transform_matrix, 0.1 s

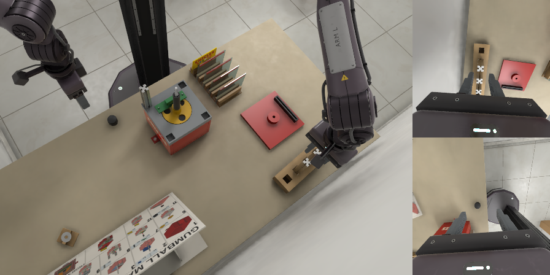R 357 -204 1002, 0 0 -100, -91 -42 -1, 70. L 626 400 985, 0 -1 -100, -87 -49 0, 34. Base. Camera 816 9 1783, -34 13 -93, 18 98 7
right matrix: 0.420 -0.908 0.005 0.357 -0.908 -0.420 0.004 -0.204 -0.001 -0.006 -1.000 1.002; gripper: 0.070
left matrix: 0.492 -0.870 0.001 0.626 -0.870 -0.492 -0.005 0.400 0.005 0.001 -1.000 0.985; gripper: 0.034
base: 0.000 0.000 0.000

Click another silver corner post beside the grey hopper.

right matrix: 0.420 -0.907 0.004 0.357 -0.907 -0.420 0.005 -0.203 -0.003 -0.005 -1.000 1.002
left matrix: 0.490 -0.871 0.005 0.628 -0.871 -0.490 -0.002 0.404 0.004 -0.004 -1.000 0.970
